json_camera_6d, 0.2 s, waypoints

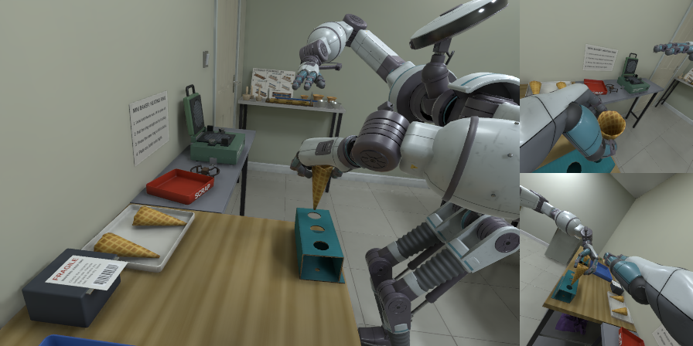R 146 -222 1011, -19 98 0, -25 -5 -97, 35, tips 72 128 92, 38 177 119, 6 190 126. L 155 -7 777, 20 41 89, 93 20 -30, 43, tips 22 -25 153, 30 -90 155, 6 -87 154. Base. Camera 494, 7 -92 -39
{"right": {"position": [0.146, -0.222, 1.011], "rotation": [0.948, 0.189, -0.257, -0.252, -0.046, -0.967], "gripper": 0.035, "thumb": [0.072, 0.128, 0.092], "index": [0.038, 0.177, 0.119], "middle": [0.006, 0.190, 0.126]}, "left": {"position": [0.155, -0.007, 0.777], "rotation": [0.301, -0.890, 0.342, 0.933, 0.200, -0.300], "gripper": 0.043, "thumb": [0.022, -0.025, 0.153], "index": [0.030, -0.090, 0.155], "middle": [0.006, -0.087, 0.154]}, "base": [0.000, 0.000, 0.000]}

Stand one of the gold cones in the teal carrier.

{"right": {"position": [0.146, -0.221, 1.011], "rotation": [0.948, 0.189, -0.257, -0.253, -0.046, -0.966], "gripper": 0.036, "thumb": [0.073, 0.128, 0.092], "index": [0.038, 0.177, 0.119], "middle": [0.006, 0.190, 0.126]}, "left": {"position": [0.155, 0.021, 0.787], "rotation": [0.298, -0.882, 0.365, 0.933, 0.189, -0.305], "gripper": 0.028, "thumb": [0.022, -0.029, 0.152], "index": [0.030, -0.086, 0.154], "middle": [0.006, -0.087, 0.154]}, "base": [0.000, 0.000, 0.000]}
